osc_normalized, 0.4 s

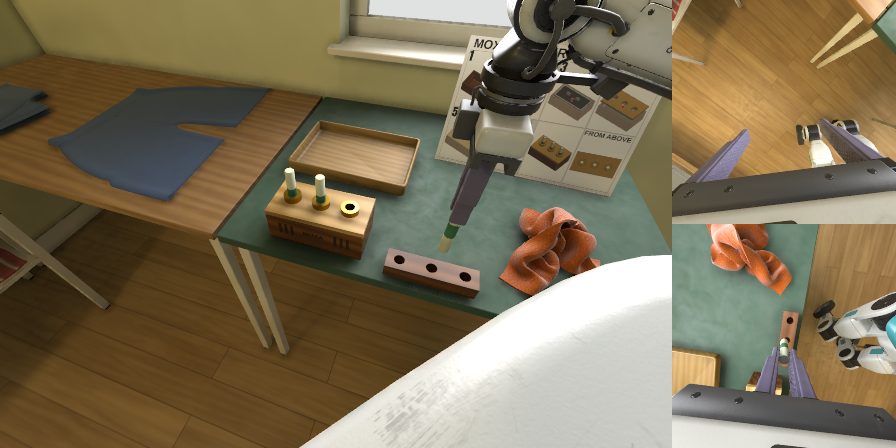R 316 -358 974, -1 0 -100, -66 75 0, 17. L 400 300 1013, 0 0 -100, 0 -100 0, 128. Base. Head -30 48. Camera 139 -40 1290, 58 -34 -74, -50 -87 0

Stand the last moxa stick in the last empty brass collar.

[0.465, 0.275, 0.159, 0.000, 0.000, 0.000, 0.83, 0.000, 0.000, 0.000, 0.000, 0.000, 0.000, -1.00, 0.000, 0.000, 0.000, 0.000, 0.000]
